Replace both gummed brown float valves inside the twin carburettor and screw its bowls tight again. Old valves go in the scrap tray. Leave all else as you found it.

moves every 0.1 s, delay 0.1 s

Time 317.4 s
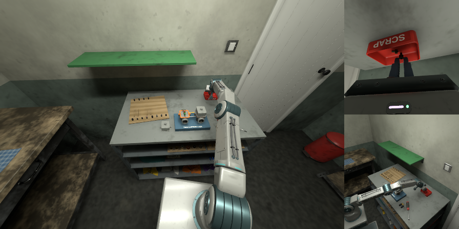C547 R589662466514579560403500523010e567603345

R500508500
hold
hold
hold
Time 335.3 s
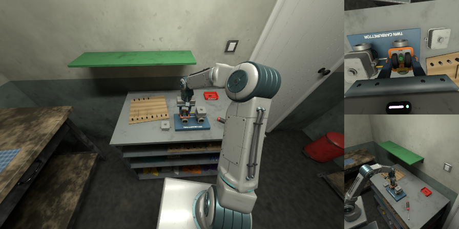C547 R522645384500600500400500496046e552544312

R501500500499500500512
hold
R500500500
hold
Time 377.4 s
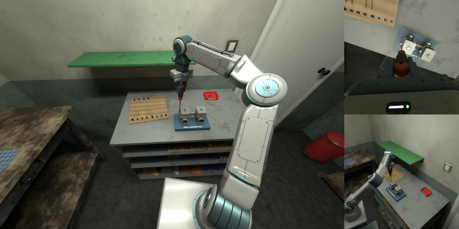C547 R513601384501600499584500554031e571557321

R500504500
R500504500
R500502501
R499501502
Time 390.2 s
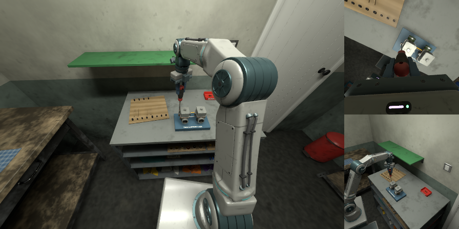C547 R513603385500600498584501554031e537536301

R499493500500472499500e506500502
R499497500500453500500
R501500499500445500500
R499500499500443500500
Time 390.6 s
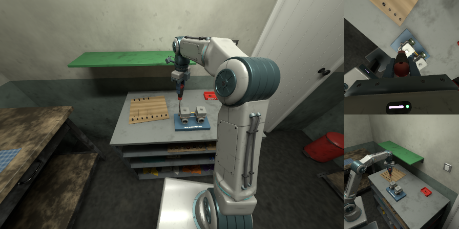C547 R513601385502600499551500586031e538536302

R499499499500443500500
R500500499500444500500
R500500498500444500500
R501499499500443500500e512502502
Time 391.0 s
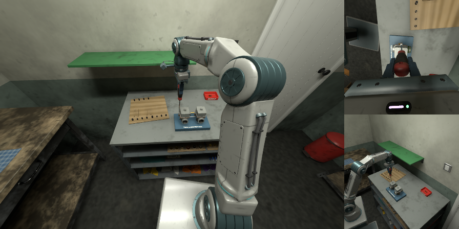C547 R512601384502600501461500592031e542536301

R501499499500443500500
R502500501499443500500
R500500501499443500500
R501500500500443500500
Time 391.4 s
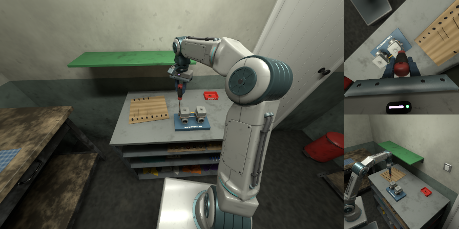C547 R513601384501600501409500542031e546537302

R501500499500444500500e514502503
R501499499500444500500
R501500501500443500500
R500500501500443500500
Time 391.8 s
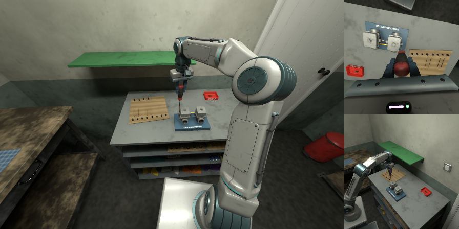C547 R513601384500600501408500461031e551538304

R500500500500443500500
R501500501500443500500e515509508
R501500501500443500500
R500499501500444500500
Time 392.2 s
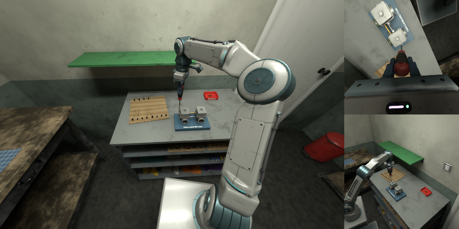C547 R513601385499600500468500405031e556541307

R499499500500444500500
R500500500500443500500e514513512
R500500501500443500500
R500500501500443500500
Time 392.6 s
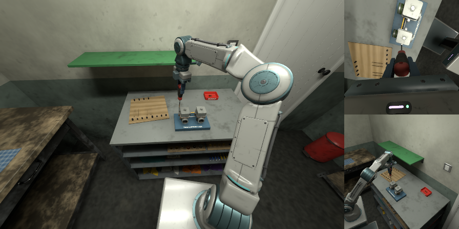C547 R513601385499600499549500413031e562545311

R499500500500443500500
R499500500500443500500
R499500500500444500500e511516514
R499500500500444500500
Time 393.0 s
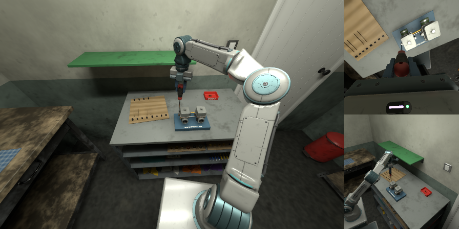C547 R513601385500600499598500478031e566550316

R500500500500443500500
R499500501499447500500
R499501501499466500500
R499504500
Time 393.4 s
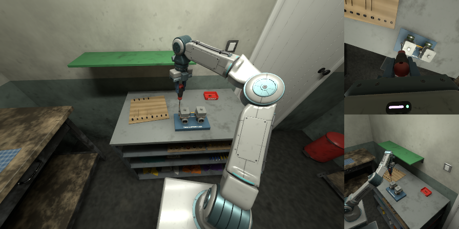C547 R512601385501600498585500553031e570557321

R500504499
R501503499
R501502499500500500500
R502501498
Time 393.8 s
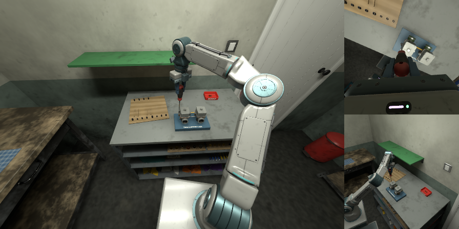C547 R512602385501600498582500557031e570558322

R503501497500500500500
R503501496
R503501496
R502501497
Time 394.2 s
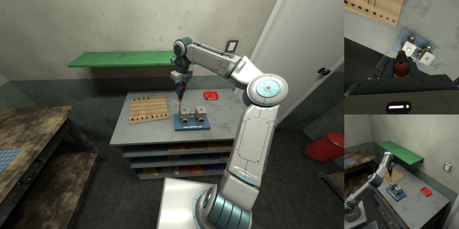C547 R513602384500600500582500557031e572557321

R503501497
R503501497
R500502500
R497503503
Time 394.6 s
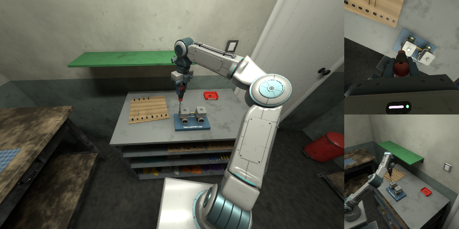C547 R513602384499600501582500557031e573557320

R497503503
R499501502
hold
hold
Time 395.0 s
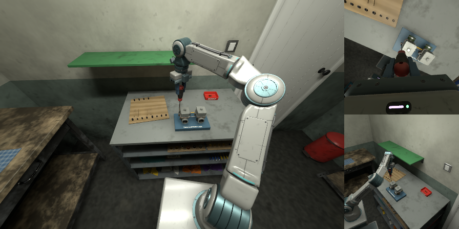C547 R513603385501600498582500557031e571558322

R500501501500524500500
R501501501500547500500e496489492
R501501500500557500500
R501501500500558500500
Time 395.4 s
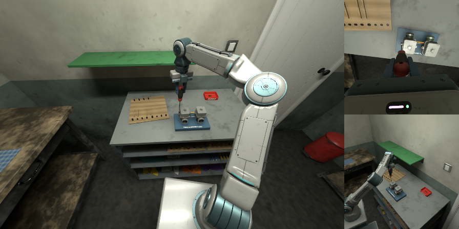C547 R513603385500600498599500517031e570556320

R500502500500558499500e491486488
R500502500500558499500
R499502500500557499500
R501502499500557500500
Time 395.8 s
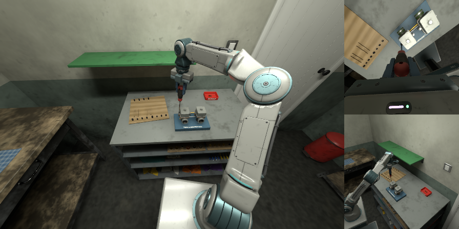C547 R513603385499600498577500436031e566550315

R501502499500558500500e489488488
R500502499500558500500
R498502501499557499500
R498502499500557499500
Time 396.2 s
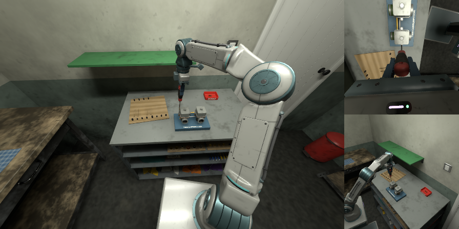C547 R513603385498600500493499400031e559543309

R500502499500558500500
R499502500500558500500e489493492
R499502500500558500500
R499502500500557500500
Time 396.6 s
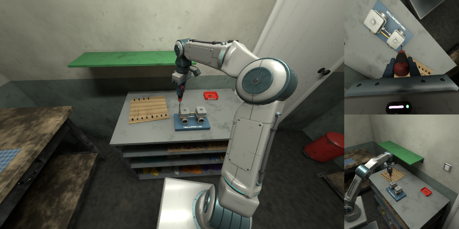C547 R513603384499600501420500440031e553539305

R499502500500557500500
R499502500500558500500
R499502500500558500500
R499502501500558500500e491499498
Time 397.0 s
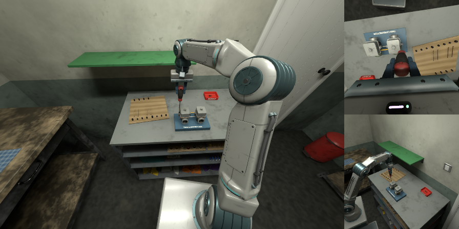C547 R513603384500600501401500510031e549537303

R499502501500557500500
R499502501500557500500
R499502501500558500500
R500502501500558500500
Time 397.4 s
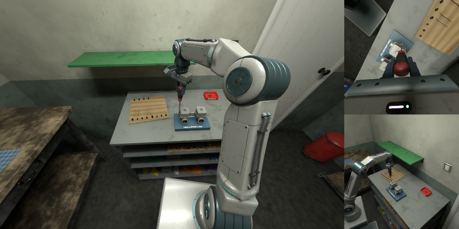C547 R513603384501600501442500581031e544536302

R500502501500557500500
R500502501500557500500
R499502501500558499500
R499502501500558499500e494500500
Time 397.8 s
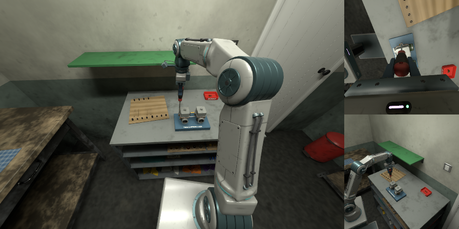C547 R513603385501600499523501597031e540536302

R501502501500557500500
R501501501500553500500
R499497501
R499493499501500499500
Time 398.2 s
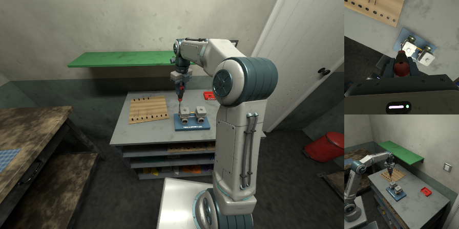C547 R513603385500600498585501553031e537536302

R500493499501472500500
R500496500500453500500
R499500500500445500500
R499501499500444500500
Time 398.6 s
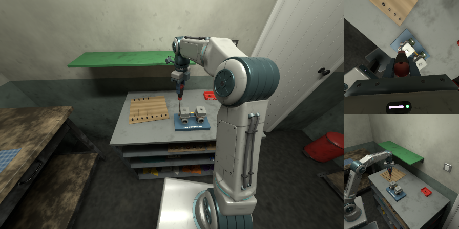C547 R513601385502600499542500591031e539536301

R500499498500443500500e511501502
R500499500499443500500
R501500501499443500500
R500500499500443500500
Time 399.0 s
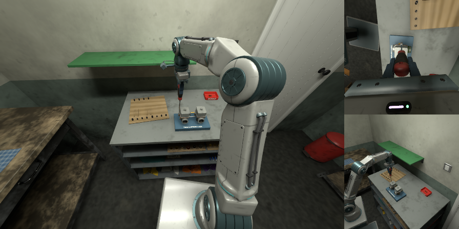C547 R513601385502600500471501596031e542536302

R501499499500444501500
R501499499500444500500
R501500500500443500500
R500500499500443500500e513503504
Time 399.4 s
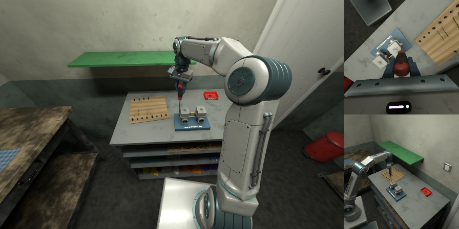C547 R513601384501600501410500543031e545537302

R501500500500443500500
R501500501500443500500
R500500500500443500500
R500500500500443500500
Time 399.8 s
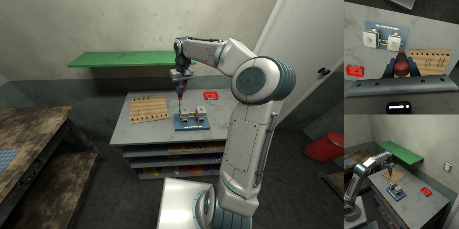C547 R513601384499600501408500461031e550538304

R501500500500444500500e515507508
R500499501500444500500
R501500501500443500500
R500500501500443500500
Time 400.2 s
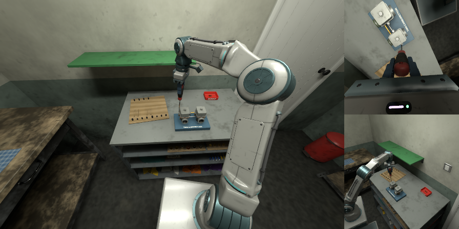C547 R513601385499600500477500403031e557542308

R500500500500443500500
R500500500500443500500e514512511
R499500501500443500500
R500500501500444500500
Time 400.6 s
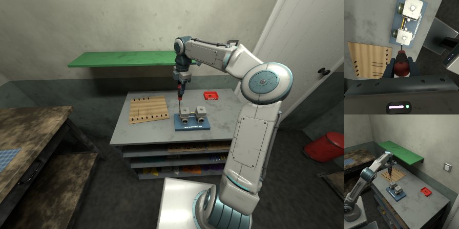C547 R513601385499600499558500418031e563546313

R499499500500444500500
R499499500500443500500e512514512
R499500500500443500500
R500501500500443500500
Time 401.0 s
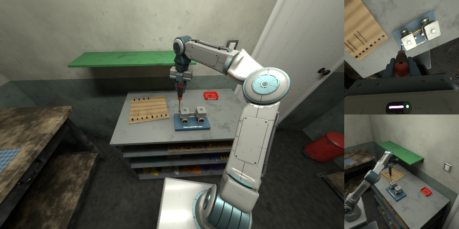C547 R513601385500600499598500478031e566551316

R499500499500443500500
R499499499500447500500e507515511
R500502502499467500500
R500504502499488500500
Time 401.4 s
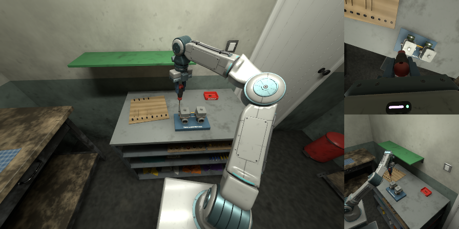C547 R512601385501600499585500553031e570556321

R500504499500498500500
R500503498
R502501498
R502501498
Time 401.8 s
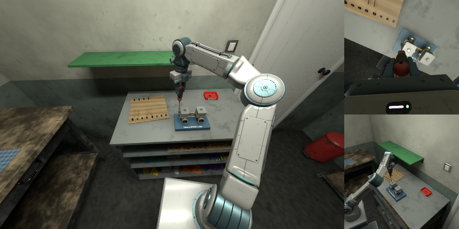C547 R512602385501600499582500557031e571558321

R502501497
R503501497
R503501497
R502501497
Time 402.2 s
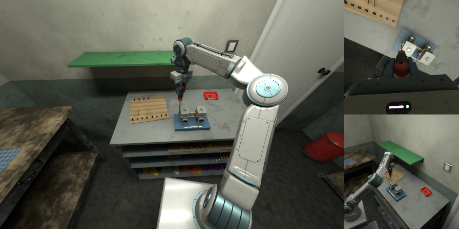C547 R513603384500600499583500556031e572557321

R502500496
R502500496
R500501500
R498502504
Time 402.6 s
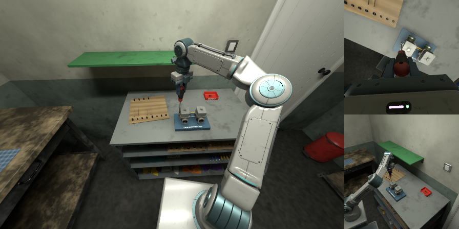C547 R513603384500600501583500556031e573557319

hold
hold
R500501500
hold
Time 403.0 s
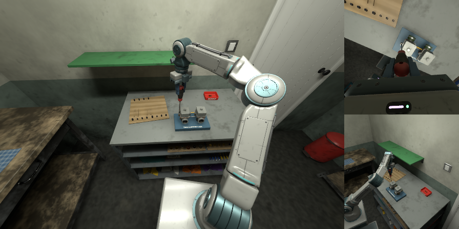C547 R513603385501600499583500556031e571558321

R500501500500504500500
R500501500500524500500
R500501500500545500500
R500501500500555500500e493487490
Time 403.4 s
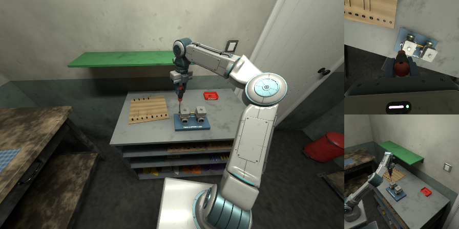C547 R513603385500600498593500536031e570557321

R500501500500557500500
R500501500500558500500
R500502500500558500500
R500502500500557500500
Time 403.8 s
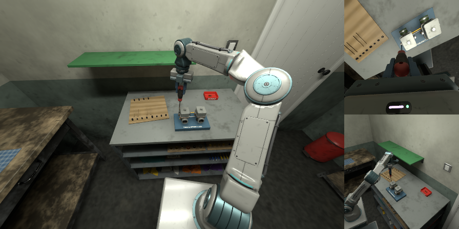C547 R513603385499600498589500454031e567550316

R500502500500557500500e489488490
R500502500500558500500
R500502500500558500500
R500502500500558500500
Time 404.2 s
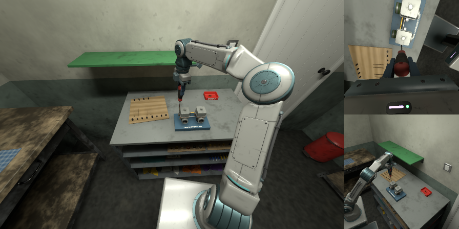C547 R513603385498600500513500401031e560543310

R500502500500557500500
R500502500500557500500e487492493
R498502500500558499500
R498502500500558499500
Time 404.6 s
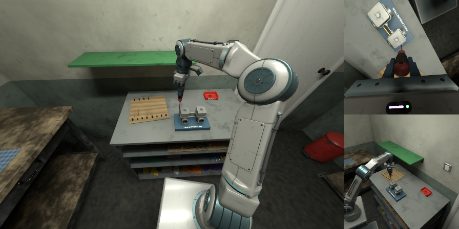C547 R513603384499600501434500425031e554539306

R499502500500557500500
R499502501500557500500
R499502501500558500500e490497498
R499502500500558500500
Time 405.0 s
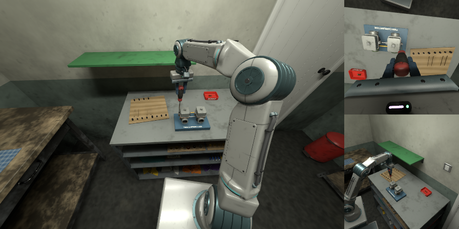C547 R513603384500600501401500489031e549538304

R500502501500557500500
R500502501500557500500
R500502501500557500500
R500502501500558500500
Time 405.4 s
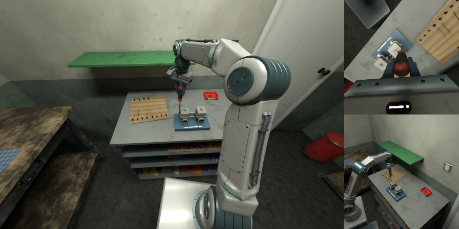C547 R513603385501600500433500574031e544536302

R500502501500558500500
R499502501500557499500
R499502501500557499500e493500499
R501502500500558500500
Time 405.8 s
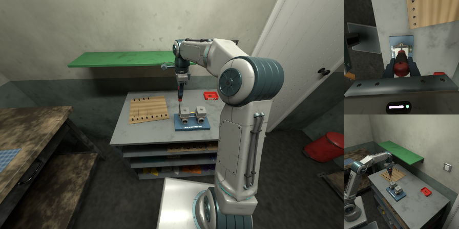C547 R513603385502600499501501600031e541536302

R501502501500558500500
R501502500500557500500
R499501500500553499500
R499497500
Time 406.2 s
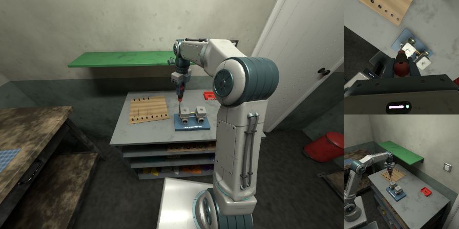C547 R513603385501600498576501565031e538536301

R500493500500500500500
R500494500500472500500
R500497500500453500500
R499499500500445500500e510501502
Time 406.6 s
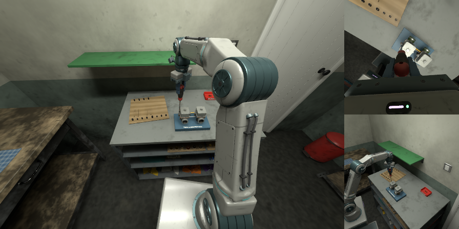C547 R513601385501600499568500573031e537536301

R500500499500444500500
R501500499500443500500
R499500499500443500500
R500500499500443500500
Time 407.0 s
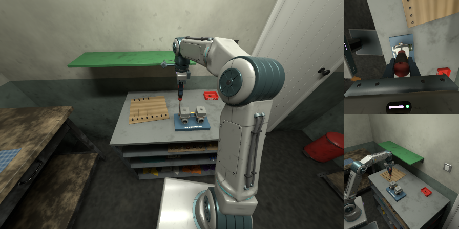C547 R513601385502600500491500600031e540536301

R501500499500444500500
R501499499500444500500e512502502
R500499499500443500500
R501500500500443500500
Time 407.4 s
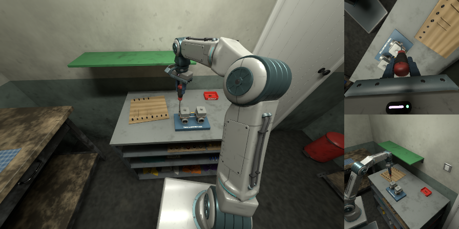C547 R513601384501600501414500552031e546536302

R500500500500443500500
R500500499500443500500
R501500499500443500500
R502500500500443500500e514506507
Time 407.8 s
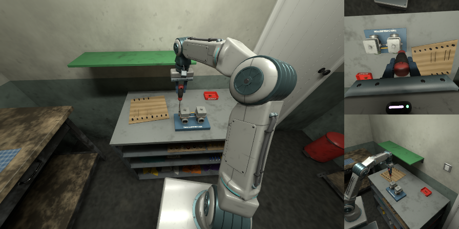C547 R513601384500600501402500481031e549537302

R501500500500443500500
R501499500500444500500
R500499500500444500500
R500500501500443500500e514508510
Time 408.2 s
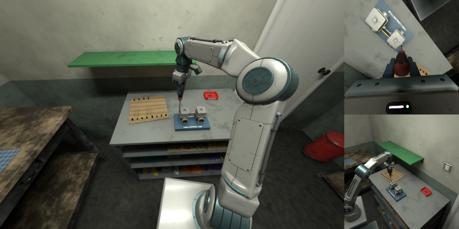C547 R514601384499600500457500410031e555540306

R500500501500443500500
R500500501500443500500
R500499500500443500500e514512511
R499500500500443500500
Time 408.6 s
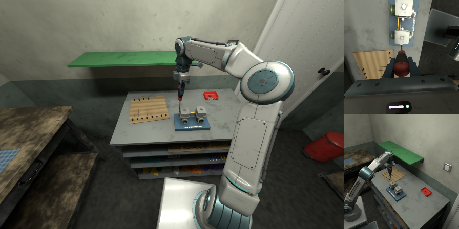C547 R513601384499600499529499404031e560543309

R500500500500444500500
R499500500500444500500
R500500500500443500500e513515512
R500500500500443500500
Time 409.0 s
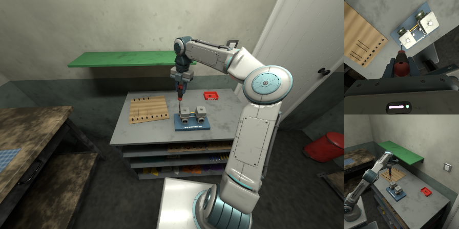C547 R513601384500600498591499458031e565548314

R501500500500443501500
R500499500500443501500
R500500499500447500500
R500502500500467500500
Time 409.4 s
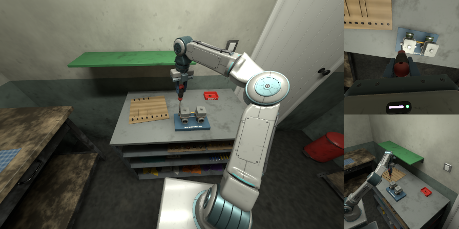C547 R513601384501600498588500547031e570555320

R500504499500488500500
R500504500500498500500
R500503500
R498502501
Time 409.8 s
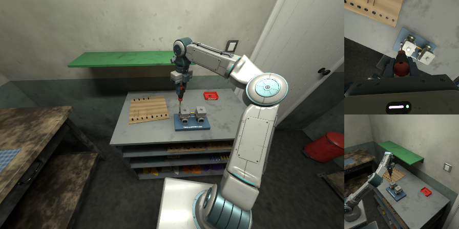C547 R513603384501600498582500557031e571557320

R498501502
R498501503
R498501504
R497501504
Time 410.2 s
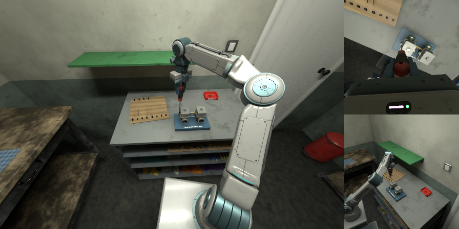C547 R513603385502600497582500557031e570557321

R497501503
R497501503e501503502
R498501503
R500502500
